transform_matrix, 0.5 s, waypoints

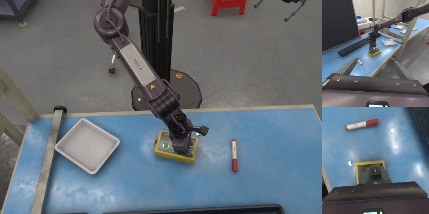R 582 -369 73, 27 22 -94, 63 -78 0, 28. L 462 74 414, 11 -90 -43, -99 -8 -8, 110. Camera 819 -696 923, -44 35 -83, 61 79 1
right matrix: 0.731 0.626 0.271 0.582 0.587 -0.780 0.216 -0.369 0.347 0.001 -0.938 0.073; gripper: 0.028
left matrix: -0.035 -0.994 0.107 0.462 -0.437 -0.081 -0.896 0.074 0.899 -0.078 -0.431 0.414; gripper: 0.110

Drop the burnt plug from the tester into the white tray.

right matrix: 0.735 0.625 0.263 0.582 0.588 -0.780 0.213 -0.369 0.339 -0.002 -0.941 0.076; gripper: 0.000
left matrix: -0.037 -0.994 0.107 0.462 -0.436 -0.081 -0.896 0.074 0.899 -0.080 -0.431 0.414
